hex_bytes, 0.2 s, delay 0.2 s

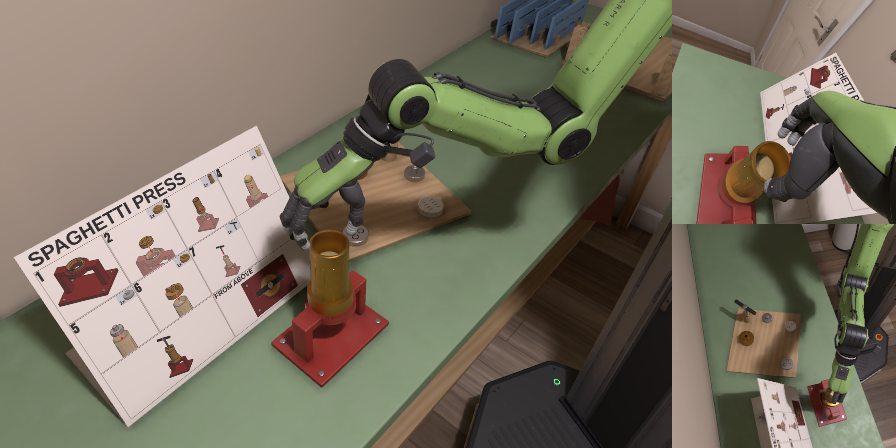R -16 553 570, 0 100 0, -96 0 -29, 54, tips 15 12 124, 24 81 125, 6 81 126, -10 40 65. Base. Camera 796, 0 68 73, 100 1 0

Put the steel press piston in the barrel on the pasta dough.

8057FB73A8008008006D2800800800800800800800800800800800800800800800
